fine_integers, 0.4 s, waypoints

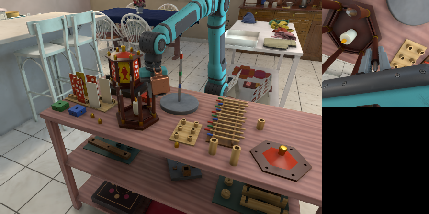R 749 -181 893, 1 -1 -100, -58 82 -1, 16. Camera 1522 172 1336, -79 -33 -51, -38 93 0
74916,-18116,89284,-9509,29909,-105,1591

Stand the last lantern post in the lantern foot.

74838,-18129,87171,-9525,29936,-55,0
